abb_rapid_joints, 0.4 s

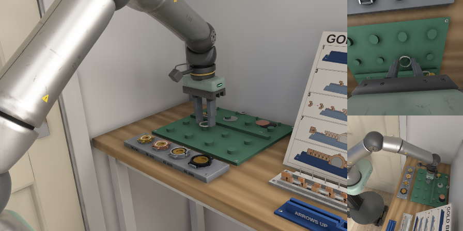R joints -1 43 16 79 -12 59 19, 640 112 27, 0 0 -100, 0 100 0, 34. Torso joints 486. Camera -36 -548 404, 61 71 -35, 73 -67 -9
MoveAbsJ [-0.7,43.0,15.7,79.3,-12.3,59.3,18.7], vmax, fine, tool0;
g_MoveTo 33.7;
Set_torso [486.3];

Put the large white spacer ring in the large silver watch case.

MoveAbsJ [2.4,33.2,16.4,92.3,-10.6,56.0,17.4], vmax, fine, tool0;
g_MoveTo 30.8;
